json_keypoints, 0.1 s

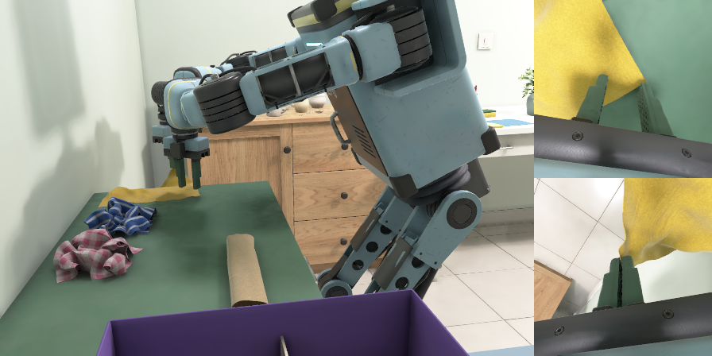R 531 -271 817, -1 0 -100, 63 77 0, 2. L 478 -69 813, 0 0 -100, -83 56 0, 36. Base. Camera 393 1085 1153, -10 -95 -28, -99 11 -4
{"right": {"points": [531.2, -271.2, 937.4, 523.7, -279.3, 817.4, 537.4, -262.6, 817.4]}, "left": {"points": [477.6, -68.7, 933.4, 454.6, -53.4, 813.3, 500.9, -84.9, 813.5]}, "base": [0.0, 0.0, 0.000]}

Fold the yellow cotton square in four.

{"right": {"points": [531.0, -271.7, 937.4, 523.2, -280.2, 817.4, 537.6, -262.6, 817.4]}, "left": {"points": [475.9, -69.9, 929.9, 452.9, -54.7, 809.9, 499.2, -86.1, 810.0]}}
